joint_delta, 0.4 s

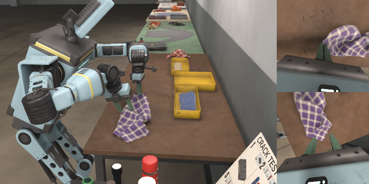R joints 116 73 -79 132 -86 72 -27, 421 -244 161, 27 35 -90, 96 -10 25, 43. L joints 114 24 -83 108 89 -97 78, 446 60 114, 2 0 -100, -9 -100 0, 2. Torso joints 412. Base. Camera 633 -1402 701, -12 92 -37, 99 12 -1

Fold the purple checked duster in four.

R511509490516496436529500 L571505540490544456456498 B500500500
